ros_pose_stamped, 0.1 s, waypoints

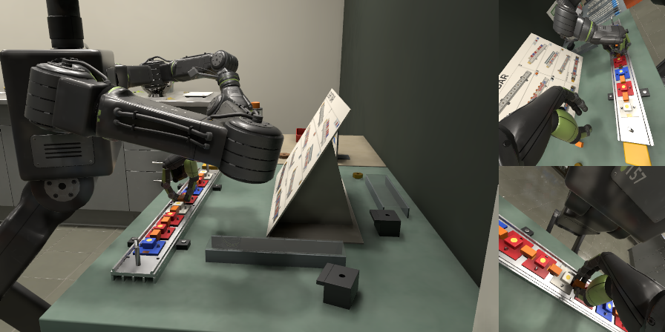R 234 -31 41, 0 -1 -100, -95 31 -1, 9, tips 14 35 124, 24 59 125, 7 58 125, -10 43 56, -22 42 51. L 398 194 134, -1 2 -100, -16 99 2, 26, tips 15 -27 125, 24 -67 125, 6 -68 126, -10 -40 66, -21 -39 59. Base. Camera 188 -927 368, 22 94 -28, 97 -23 0
right_pose: {position: {x: 0.2343, y: -0.0306, z: 0.0414}, orientation: {x: -0.587, y: 0.810, z: -0.004, w: 0.000}}
right_gripper: {position: 0.0088}
right_thumb: {thumb_x: 0.0145, thumb_y: 0.0346, thumb_z: 0.1240}
right_index: {index_x: 0.0239, index_y: 0.0586, index_z: 0.1247}
right_middle: {middle_x: 0.0068, middle_y: 0.0582, middle_z: 0.1253}
right_ring: {ring_x: -0.0101, ring_y: 0.0432, ring_z: 0.0560}
right_little: {little_x: -0.0221, little_y: 0.0419, little_z: 0.0508}
left_pose: {position: {x: 0.3983, y: 0.1936, z: 0.1340}, orientation: {x: 0.078, y: -0.997, z: -0.011, w: 0.003}}
left_gripper: {position: 0.0259}
left_thumb: {thumb_x: 0.0147, thumb_y: -0.0265, thumb_z: 0.1248}
left_index: {index_x: 0.0238, index_y: -0.0671, index_z: 0.1254}
left_middle: {middle_x: 0.0060, middle_y: -0.0677, middle_z: 0.1256}
left_ring: {ring_x: -0.0102, ring_y: -0.0403, ring_z: 0.0659}
left_little: {little_x: -0.0213, little_y: -0.0394, little_z: 0.0592}
base: {forward: 0.0000, left: 0.0000, turn_left: 0.000}

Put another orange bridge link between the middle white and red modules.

right_pose: {position: {x: 0.2341, y: -0.0310, z: 0.0413}, orientation: {x: -0.587, y: 0.809, z: -0.004, w: 0.000}}
right_gripper: {position: 0.0000}
right_thumb: {thumb_x: 0.0170, thumb_y: 0.0531, thumb_z: 0.1176}
right_index: {index_x: 0.0226, index_y: 0.0515, index_z: 0.1221}
right_middle: {middle_x: 0.0059, middle_y: 0.0488, middle_z: 0.1215}
right_ring: {ring_x: -0.0102, ring_y: 0.0434, ring_z: 0.0559}
right_little: {little_x: -0.0217, little_y: 0.0419, little_z: 0.0507}
left_pose: {position: {x: 0.3982, y: 0.1932, z: 0.1341}, orientation: {x: 0.083, y: -0.996, z: -0.012, w: 0.003}}
left_gripper: {position: 0.0252}
left_thumb: {thumb_x: 0.0148, thumb_y: -0.0265, thumb_z: 0.1248}
left_index: {index_x: 0.0237, index_y: -0.0674, index_z: 0.1253}
left_middle: {middle_x: 0.0060, middle_y: -0.0675, middle_z: 0.1255}
left_ring: {ring_x: -0.0103, ring_y: -0.0403, ring_z: 0.0661}
left_little: {little_x: -0.0209, little_y: -0.0395, little_z: 0.0592}
base: {forward: -0.0007, left: -0.0002, turn_left: 0.000}
